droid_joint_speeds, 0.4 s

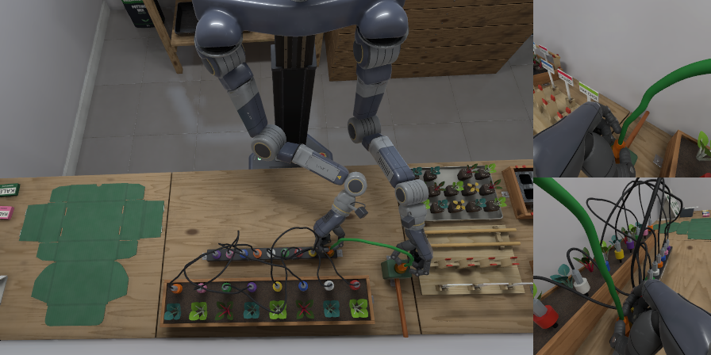R joints -38 44 -30 45 -35 -89 154, 571 91 70, 69 16 -71, 23 -97 1, 2, tips 19 34 106, 19 57 107, 6 44 65, -10 42 58, -21 41 52. L joints 13 21 2 85 7 -51 50, 635 295 119, 55 -44 -71, -63 -78 0, 14, tips 17 -26 106, 17 -67 108, 6 -43 74, -10 -40 66, -22 -39 60. Torso joints 658. Base. Camera 734 -60 1143, -37 -4 -93, 2 100 -5

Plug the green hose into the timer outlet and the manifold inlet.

[-0.01, 0.00, 0.00, -0.03, 0.00, 0.02, 0.02, 0.99, 0.000, -0.003, 0.001, 0.000, 0.005, 0.002, 0.000, 0.000, 0.010, 0.001, -0.004, 0.007, -0.001, -0.001, 0.008, 0.00, -0.01, 0.00, 0.01, 0.00, 0.00, 0.00, 0.93, -0.001, -0.013, 0.000, 0.000, 0.012, 0.000, 0.000, 0.000, 0.000, 0.000, 0.000, 0.000, 0.000, 0.000, 0.000, 0.000, 0.000, 0.000, 0.000]
